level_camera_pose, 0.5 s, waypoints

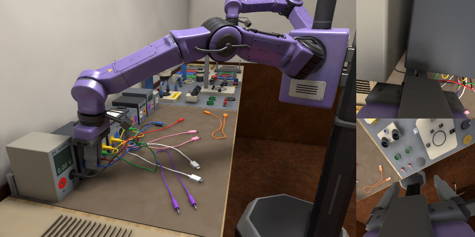R 258 151 1294, 0 100 0, 54 0 84, 94. L -231 362 590, -12 99 4, 25 0 97, 10. Base. Camera 412, 0 37 93, 100 0 0
R565538573500600500554500584094 L442591398488599504525500597010 B500500500

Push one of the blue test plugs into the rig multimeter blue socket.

R564538574 L437591399488599503526500597000
